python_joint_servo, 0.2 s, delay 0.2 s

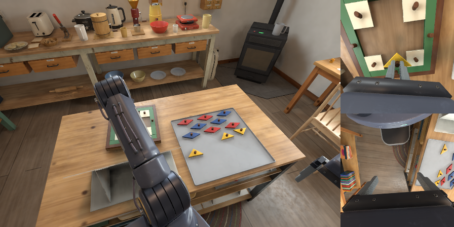R joints -45 24 -4 87 -13 83 45, 377 3 399, 0 0 -100, 0 100 0, 110. L joints 95 45 9 58 -8 58 63, 53 768 88, 0 -1 -100, -51 -86 1, 12. Torso joints 586. Base. Head 62 46. Camera 9 72 801, 33 61 -72, 88 -47 0
right.servo_j([-0.793, 0.416, -0.074, 1.521, -0.231, 1.445, 0.779])
right.gripper.move(0.110)
left.servo_j([1.661, 0.784, 0.161, 1.016, -0.138, 1.007, 1.094])
left.gripper.move(0.012)
torso.move(0.586)
base.move(0.000, 0.000, 0.000)
head.move(1.077, 0.802)

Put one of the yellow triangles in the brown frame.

left.servo_j([1.682, 0.872, 0.143, 0.872, -0.114, 1.057, 1.118])
left.gripper.move(0.008)
